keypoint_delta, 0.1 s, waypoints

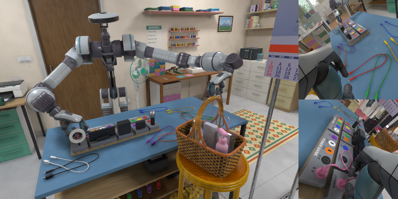R -426 504 803, 4 99 -10, 98 -2 20, 8, tips 24 38 133, 26 79 135, 9 54 91. L 429 392 1068, 0 100 -1, 91 0 40, 9, tips 24 -37 133, 26 -79 135, 9 -54 93. Base. Camera 576, -2 35 94, 100 4 0

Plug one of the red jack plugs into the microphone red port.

R501500499495501500504501502t500500501i500501500m500500502 L500500499504499504496499499t500500500i500500500m500500499 B500499500
